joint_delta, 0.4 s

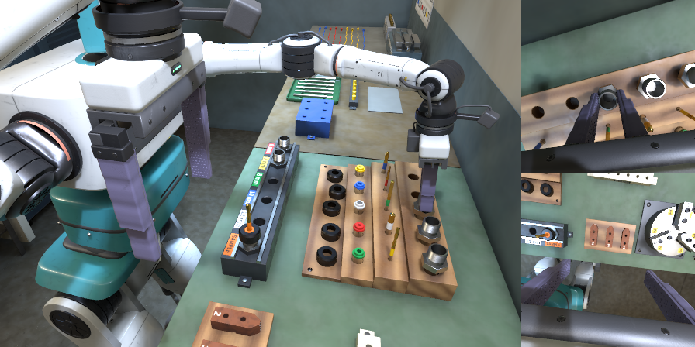R joints 140 57 -94 112 -48 113 -117, 306 -256 328, 0 0 -100, 0 -100 0, 128. L joints 93 10 -90 43 -92 86 -153, 656 131 91, 13 -1 -99, -9 -100 0, 31. Torso joints 339. Base. Camera 479 -535 581, -22 79 -57, 97 25 -2

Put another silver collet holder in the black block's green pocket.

R501501500501501500501500 L542498512496513543497490
